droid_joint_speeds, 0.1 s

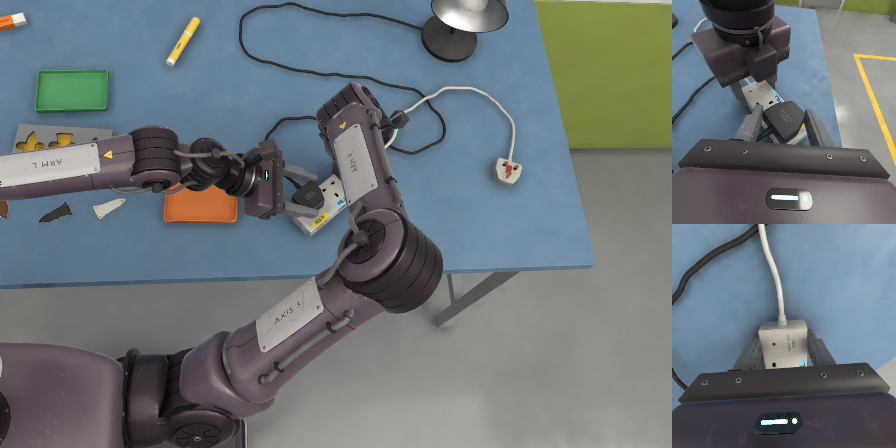R joints -28 134 3 93 -54 35 -12, 469 -477 22, 0 -1 -100, -77 -64 0, 57. L joints 93 -16 -94 68 -30 8 -90, 415 -394 83, -1 -83 -56, -100 1 0, 56. Torso joints 593. Camera 15 -307 999, 35 -13 -93, -7 -99 11

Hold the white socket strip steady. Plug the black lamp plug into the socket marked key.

[0.01, 0.01, 0.01, 0.01, 0.00, 0.00, 0.01, 0.57, 0.00, -0.01, 0.00, 0.00, 0.00, 0.00, 0.00, 0.58, 0.000]
